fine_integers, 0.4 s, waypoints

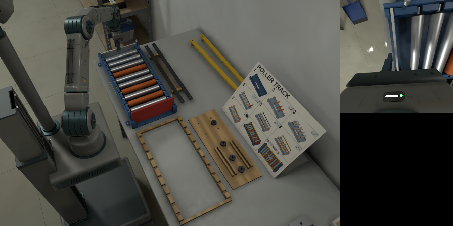R 384 550 870, 0 0 -100, 2 -100 0, 22. Base. Camera 110 -785 1967, 25 56 -79, 91 -41 0
38429,54960,86971,-31391,-289,-33,2204,0,0,0

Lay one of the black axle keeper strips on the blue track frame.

39466,52573,93326,-31331,-1683,-61,2204,-2,7,-5
